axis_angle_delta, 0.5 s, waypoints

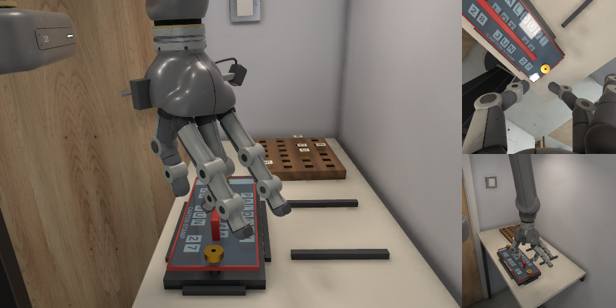R 356 -177 148, 1 0 -100, 55 -84 0, 36, tips 0 -31 176, 30 122 159, 0 29 178, -30 122 159. Camera 347 -590 354, 13 92 -36, 99 -16 -4

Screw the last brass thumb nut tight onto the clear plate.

position: -4.2 2.1 4.1; rotation: 0.20 0.97 0.12 0.4; gripper: 3.7; thumb: 0.0 0.0 0.0; index: 0.0 0.3 -0.2; middle: 0.0 0.0 0.0; ring: 0.0 0.2 -0.1
